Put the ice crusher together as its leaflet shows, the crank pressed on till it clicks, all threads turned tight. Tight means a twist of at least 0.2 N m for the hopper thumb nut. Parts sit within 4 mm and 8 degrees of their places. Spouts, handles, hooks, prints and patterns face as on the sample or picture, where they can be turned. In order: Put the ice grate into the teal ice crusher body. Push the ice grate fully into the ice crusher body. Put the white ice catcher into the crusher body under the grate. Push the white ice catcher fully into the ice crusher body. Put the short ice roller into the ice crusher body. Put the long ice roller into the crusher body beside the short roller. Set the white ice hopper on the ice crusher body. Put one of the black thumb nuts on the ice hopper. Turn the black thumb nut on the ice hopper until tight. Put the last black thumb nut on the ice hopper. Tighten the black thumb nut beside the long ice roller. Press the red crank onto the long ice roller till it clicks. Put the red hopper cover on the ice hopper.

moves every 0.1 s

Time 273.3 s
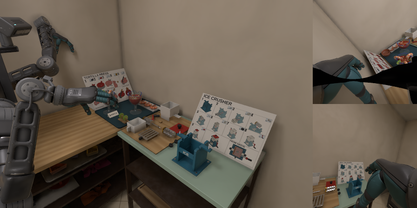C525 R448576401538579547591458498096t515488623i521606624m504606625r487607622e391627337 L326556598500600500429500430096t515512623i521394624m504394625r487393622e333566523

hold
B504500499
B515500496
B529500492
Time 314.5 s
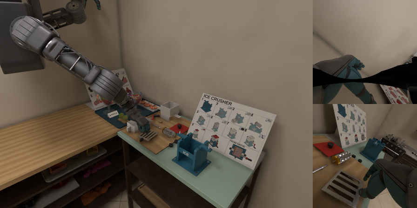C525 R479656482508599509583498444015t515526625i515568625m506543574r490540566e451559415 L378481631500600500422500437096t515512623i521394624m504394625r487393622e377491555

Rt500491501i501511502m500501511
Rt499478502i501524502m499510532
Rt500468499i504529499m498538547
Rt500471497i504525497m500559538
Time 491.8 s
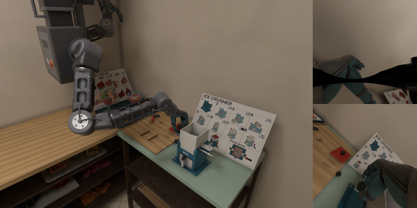C525 R529633454516598491573495568038t515521624i524573625m507573625r490540566e422599412 L413504666500600500423500437096t515512623i521394624m504394625r487393622e413514591

R497469503
R497469503
R497475503
R498483502
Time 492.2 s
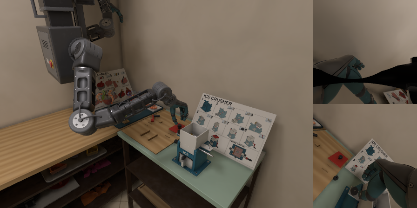C525 R528621455516598491573495568038t515521624i524573625m507573625r490540566e425598410 L413504666500600500423500437096t515512623i521394624m504394625r487393622e413514591

R499491501
hold
R500500500
hold
hold
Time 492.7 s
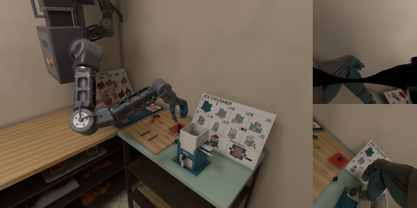C525 R528619455516598491573495568038t515521624i524573625m507573625r490540566e425597409 L413504666500600500423500437096t515512623i521394624m504394625r487393622e413514591

hold
Rt500499500i500501500
Rt500495501i499507501m499494497
Rt500484502i496518502m498482484
Rt500475501i495525500m499472465
Rt501474498i494521498m501478457
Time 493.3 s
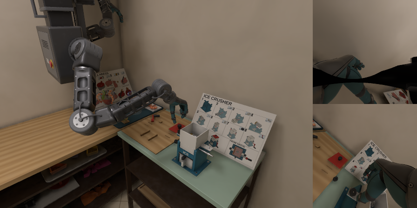C525 R528619455516598491573495568052t514506626i520591627m505554608r490540566e425597409 L413504666500600500423500437096t515512623i521394624m504394625r487393622e413514591

Rt501482497i495515496m501490467
Rm501498487
Rm500500494
hold
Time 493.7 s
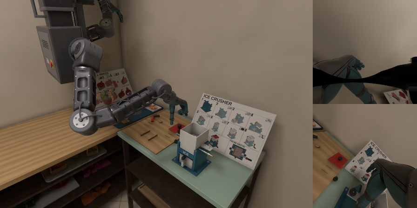C525 R528619455516598491573495568071t515488623i516605624m506544577r490540566e425597409 L413504666500600500423500437096t515512623i521394624m504394625r487393622e413514591

hold
hold
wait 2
R500505503500500501500t500508501i500485502
R501512507501500502500t500511501i500481502
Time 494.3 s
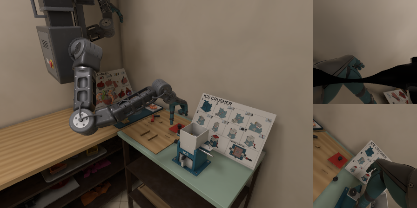C525 R528619456515598491573495568069t515490624i515602624m506544574r490540566e425597409 L413504666500600500423500437096t515512623i521394624m504394625r487393622e413514591

R502523513502500504500t500515501
R502533518503501505500t500512500i500488500
R502541521504501506500t499513500i499488500
R502545524505501507500t499513500i499488500
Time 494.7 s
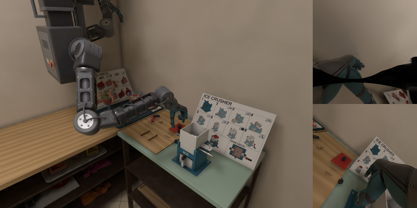C525 R528632463508600495574497567041t515506624i515582625m506544574r490540566e427600413 L413504666500600500423500437096t515512623i521394624m504394625r487393622e413514591

R503546524505501507500t500512500i500495500
R503545525505501507500t500501500
R502543523504501507500t501506500i501491499m500500499r500500499e508513521
R502538520504501506500t500502500i500497500m500500501r500499500
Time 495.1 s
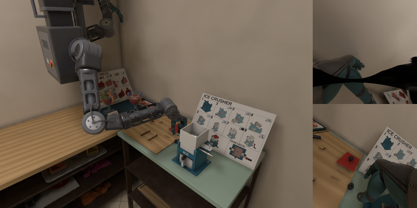C525 R529651473497600502575501566029t515515625i515575625m506544574r490540566e431605420 L413504666500600500423500437096t515512623i521394624m504394625r487393622e413514591

R501528515503501504500t500504500m500500501r500500501
R501517509t500505499i500497499m500500501r500500501
R501507504t501515497i502485497m500500497r500501498
R500502501500500500500t500504500i500496500m500500499r500500499
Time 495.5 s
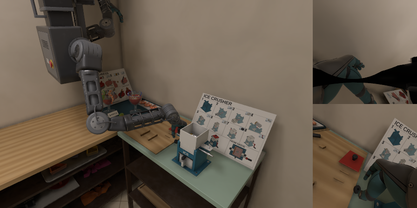C525 R529659478494600504575502566017t515523624i516568624m506543574r490540566e433607425 L413504666500600500423500437096t515512623i521394624m504394625r487393622e413514591

Rt500497501i499506501m500500501
Rm500500502r500500501
hold
hold
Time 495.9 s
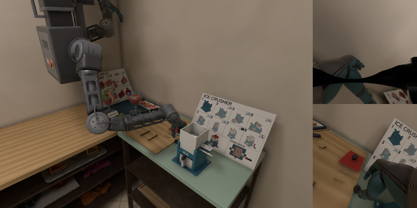C525 R529659478494600504575502566023t515521625i515573625m506543574r490540566e433607425 L413504666500600500423500437096t515512623i521394624m504394625r487393622e413514591

hold
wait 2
R500506500
R500512500500500501500
R500519500
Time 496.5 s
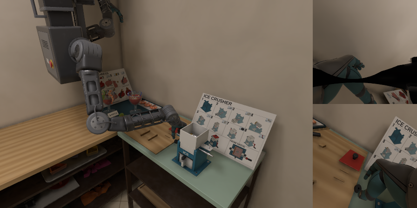C525 R529662478493600504575502566023t515520625i515573625m506543574r490541566e433607425 L413504666500600500423500437096t515512623i521394624m504394625r487393622e413514591

R500523500
R499521501
R498516501
hold
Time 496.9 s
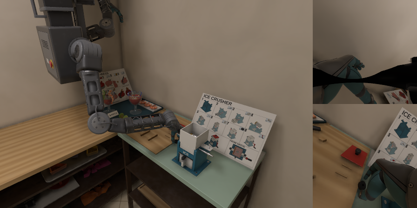C525 R529670478493600504575503566023t515520625i515573625m506543574r490541566e433608427 L413504666500600500423500437096t515512623i521394624m504394625r487393622e413514591

R500503500
hold
R500500500
hold
hold
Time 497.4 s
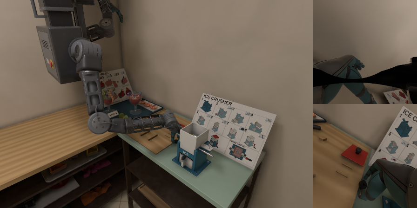C525 R528671478493600504575503566023t515520625i515573625m506543574r490541566e433609427 L413504666500600500423500437096t515512623i521394624m504394625r487393622e413514591

Rt500506500i500496500
hold
Rt500506500i500495500
Rt500505500i500495500
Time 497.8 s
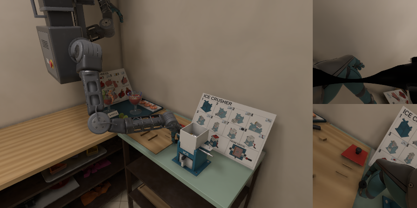C525 R528671478493600504575503566015t515526625i515569625m506543574r490541566e433609427 L413504666500600500423500437096t515512623i521394624m504394625r487393622e413514591

Rt500504500i500495500
Rt500505500i500495500
Rt500505500i500495500
Rt500504499i500496499m500500499
Rt500508497i501491497m500500497r500500498
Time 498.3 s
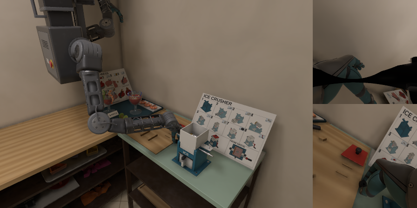C525 R528670478493600504575502566010t515529625i515566626m506543574r490541566e433609427 L413504666500600500423500437096t515512623i521394624m504394625r487393622e413514591

Rt501513496i502487496r500500497
Ri502488496m500500497
Rt501514496m500500497r500500497
Rm500500497r500500497
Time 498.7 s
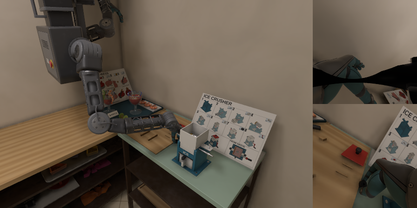C525 R528671478493600504575503566009t515530624i516565625m506544571r490541563e433609427 L413504666500600500423500437096t515512623i521394624m504394625r487393622e413514591

Rm500500497
Ri501488497m500500497r500500497
R500499500
R500494500t502513497m500500497r500501497
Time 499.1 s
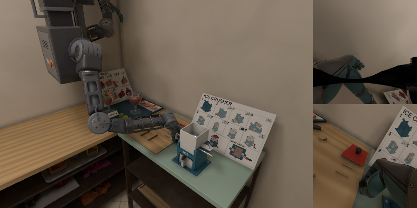C525 R528670478493600504575503566009t515530624i515565625m506544567r490541559e433609427 L413504666500600500423500437096t515512623i521394624m504394625r487393622e413514591

R500486500
R501472498m500500497r500501498
R503461496
R507453489500499499500
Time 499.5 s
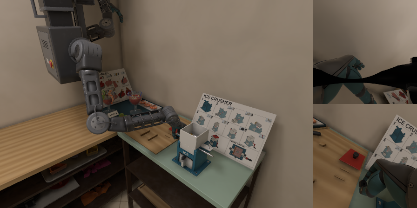C525 R529660477493600504575502566009t516531624i515565625m506544564r490542557e433607424 L413504666500600500423500437096t515512623i521394624m504394625r487393622e413514591

R510451483499498498500t501512496i502487496m500501499r500501499
R511451479498497498500
R512451479498497498500e513487486
R512451478498498498500e514487488
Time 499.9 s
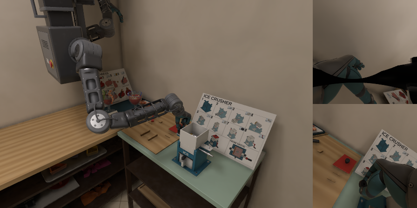C525 R534640469496600502573501568010t516530624i515565625m506545563r490543556e437601417 L413504666500600500423500437096t515512623i521394624m504394625r487393622e413514591

R512451478498498498500
R513452477498498498500
R514454475498497498500
R517460470497496498500
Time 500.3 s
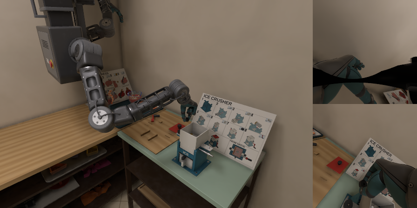C525 R539620459499600499571501570010t516530624i515565625m506545563r490543556e444595412 L413504666500600500423500437096t515512623i521394624m504394625r487393622e413514591

R521468464497496497500
R524479459497496496500
R525489455496495495500
R526498454496495495500
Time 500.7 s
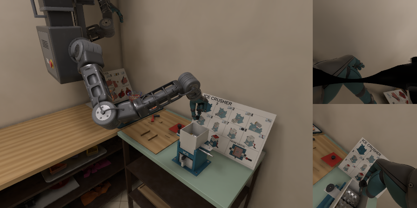C525 R549610442505600495566501575010t516530624i515565625m506545563r490543556e450588409 L413504666500600500423500437096t515512623i521394624m504394625r487393622e413514591

R525506455496496495500
R521520461497496496500
R517531469497497496500
R512537479498498497500
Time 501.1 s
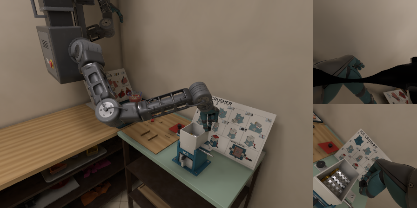C525 R558617426511599491562500579010t516530624i515565625m506545563r490543556e454586408 L413504666500600500423500437096t515512623i521394624m504394625r487393622e413514591

R507535487498499498500
R503528493499499499500
R501519498
R501509500
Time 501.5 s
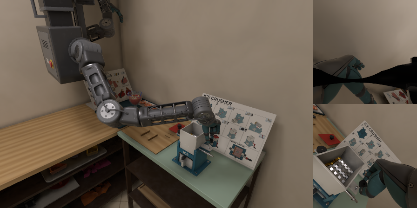C525 R560629422513599490560500580010t516530624i515565625m506545563r490543556e454588410 L413504666500600500423500437096t515512623i521394624m504394625r487393622e413514591

hold
R500500500
hold
hold
R500501500
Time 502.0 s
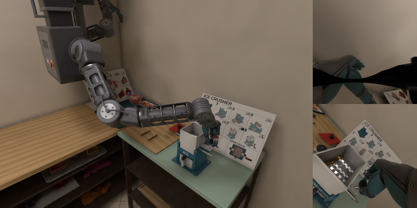C525 R560630422513599490560500580010t516530624i515565625m506545563r490543556e454588410 L413504666500600500423500437096t515512623i521394624m504394625r487393622e413514591

R500502500
R499504500
R499505500499500500500
R499505500
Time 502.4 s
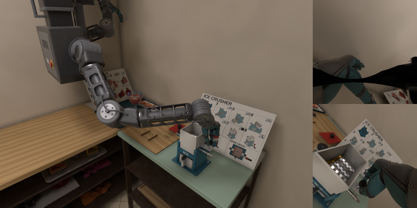C525 R560632422513599489560501580010t516530624i515565625m506545563r490543556e454588411 L413504666500600500423500437096t515512623i521394624m504394625r487393622e413514591

R500505501t500513497
R500505500
R500505500
R500505500
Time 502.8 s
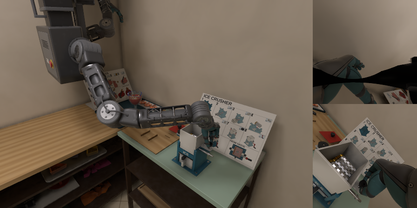C525 R560634422513599489560501580010t514530625i515565625m506545563r490543556e454589411 L413504666500600500423500437096t515512623i521394624m504394625r487393622e413514591

R500506500
R500505500
R500504500
R500503500
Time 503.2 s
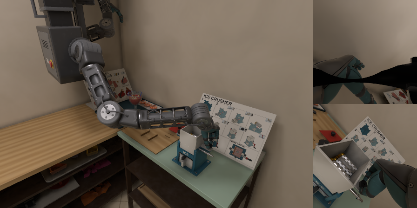C525 R560636422513599489560501580010t514530625i515565625m506545563r490543556e454589412 L413504666500600500423500437096t515512623i521394624m504394625r487393622e413514591

R500503500
hold
R500500500
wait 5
Rt502511497i502491498
Rt501504499i501496499
Rt500499500i500501500
Rt500497500i500503500
Rt500496500i500504500
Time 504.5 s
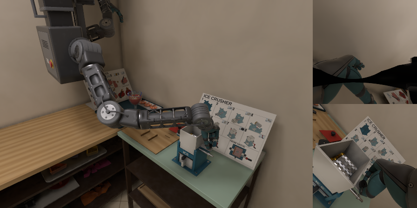C525 R560636422513599489560501580012t515528625i515566625m506545563r490543556e454589412 L413504666500600500423500437096t515512623i521394624m504394625r487393622e413514591

hold
Rt500497500i499500500m500499503r500499502
Ri499500500m500499506r500499505
Rr500499506
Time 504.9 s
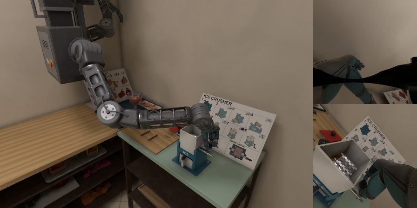C525 R560636422513599489560501580017t514524625i515569625m506544566r490542558e454590412 L413504666500600500423500437096t515512623i521394624m504394625r487393622e413514591

R501500500501500502500r500499506
R501500500503500504500m500498504r500499505
R502499499505501506500m500499504r500499504
R501500498507501508500
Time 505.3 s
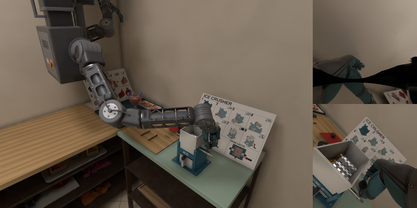C525 R560636422508599493561501580016t514524625i515569625m507542571r490540565e456588412 L413504666500600500423500437096t515512623i521394624m504394625r487393622e413514591

R502500499507500508500
R501499499505500506500m500501502
hold
hold
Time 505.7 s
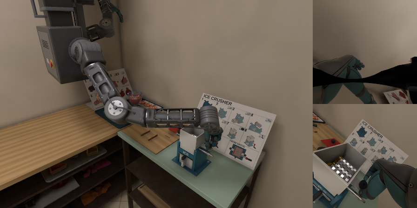C525 R560636422499600500561501579017t514524625i515569625m507543573r490540566e461586413 L413504666500600500423500437096t515512623i521394624m504394625r487393622e413514591

Rm500501501
hold
Rt501506500i501496500
hold
Rt500506500i500496500
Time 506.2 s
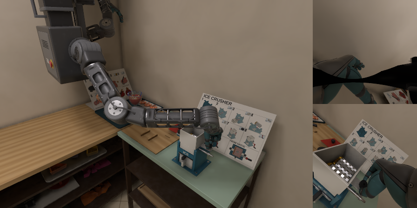C525 R560636422499600500561501579012t515528625i515566625m507543574r490540566e461586413 L413504666500600500423500437096t515512623i521394624m504394625r487393622e413514591

Rt500500499i500496500
Rt500503499i500498500
Rt501508498i501494498m500500498r500500498
Rt501511497i501492497m500500497r500500497
Rm500500497
Rt501510498i501491498m500500497r500500497
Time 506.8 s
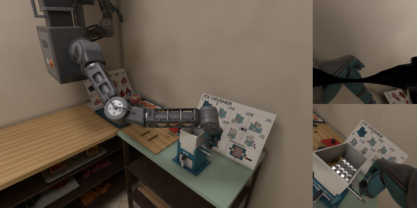C525 R560636422499600500561501579010t515530624i515565625m507544571r490540563e461586413 L413504666500600500423500437096t515512623i521394624m504394625r487393622e413514591

Rm500500497r500500497
Rm500500497
Rm500500497r500500497
hold
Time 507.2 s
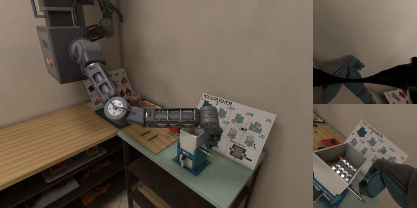C525 R560636422499600500561501579010t515530624i515565625m507544568r490540560e461586413 L413504666500600500423500437096t515512623i521394624m504394625r487393622e413514591

Rm500500497r500501497
hold
Rm500500497r500501498
hold
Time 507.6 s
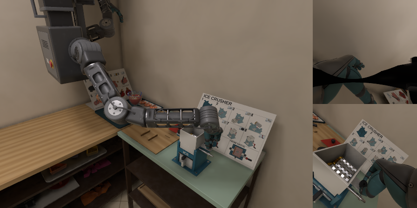C525 R560636422499600500561501579010t515530624i515565625m507544564r490542556e461586413 L413504666500600500423500437096t515512623i521394624m504394625r487393622e413514591

hold
Rm500501499r500502499
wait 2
Rt501506498i501494498m500499501r500499501
Rt500496500i500504500m500499503r500498502
R501500500t498495500i501505500r500498503
Rt494497500i506503500m500500503r500499503
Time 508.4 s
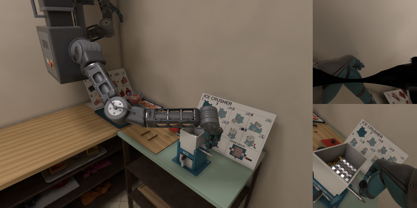C525 R560636422499600500561501579015t514526624i516569625m507544565r490541558e461586413 L413504666500600500423500437096t515512623i521394624m504394625r487393622e413514591

Rt488502500i512499500m500500502
Rt486506500i514494500m500500502r500500502
Rt489508500i510492500m500500502
Rt497509500i503492499
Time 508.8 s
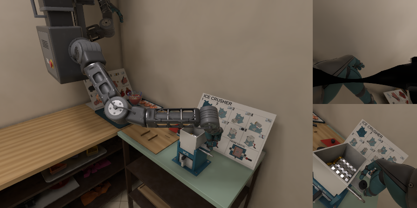C525 R560636422499600500561501579007t499532625i531563625m507544568r490541560e461586413 L413504666500600500423500437096t515512623i521394624m504394625r487393622e413514591

Rt505511499i496490498r500500501
Rt509512499i493489497m500500501
Rt510507500i495492498r500500501
Ri496493498
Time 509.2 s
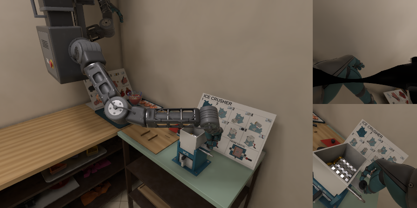C525 R560636422499600500561501579001t502535625i528559625m507544569r490541561e461586413 L413504666500600500423500437096t515512623i521394624m504394625r487393622e413514591

Rt510506499i495493498m500500501r500500501
Rt511507498
Rt512507498i494493497
Rt512508497i494493496
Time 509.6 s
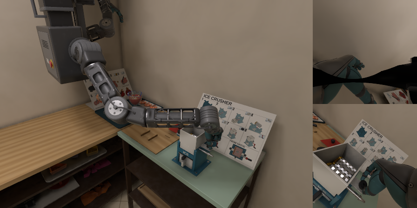C525 R560636422499600500561500579006t506532625i523562626m507544570r490541562e461586413 L413504666500600500423500437096t515512623i521394624m504394625r487393622e413514591

Rt512510497i494492496
Rt511511497i495491497
Rt510512497i497490497
Rt505500499i497501500
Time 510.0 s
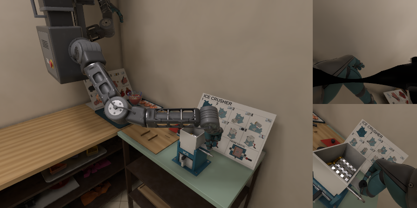C525 R560636422499600500561501579010t513529625i516565625m507544570r490541562e461586413 L413504666500600500423500437096t515512623i521394624m504394625r487393622e413514591

Rt503497499i499504500
Rt501496499i499505500
Rt496498500i503503500
Rt490501500i509500500
